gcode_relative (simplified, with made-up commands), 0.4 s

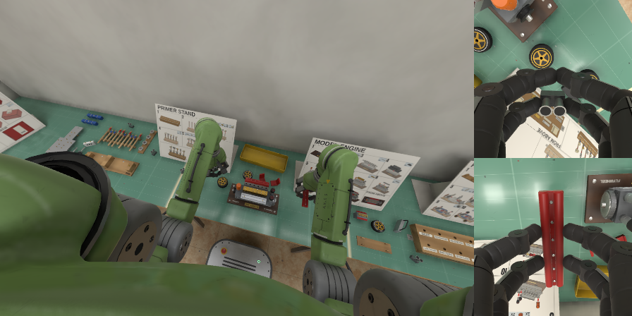R 400 -189 191, 0 0 -100, 0 100 0, 19, tips 18 -17 146, 18 17 146, -18 17 146, -18 -17 146. L 400 190 192, -2 0 -100, -73 69 1, 0, tips 18 9 142, 18 -3 140, -18 -17 145, -18 17 146. Base. Camera 98 18 851, 50 13 -85, 26 -97 0

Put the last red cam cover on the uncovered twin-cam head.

T1 G91 G1 X0.3 Y0.0 Z-0.1 A0.0 B0.0 C0.0 S4.1
T2 G91 G1 X0.0 Y0.0 Z0.0 A0.0 B0.0 C0.0 S16.3
T2 M100 (thumb) 0.0 12.5 5.8
T2 M100 (index) 0.0 -18.3 8.0
T2 M100 (middle) 0.0 -19.0 8.8
T2 M100 (ring) 0.0 18.9 8.9
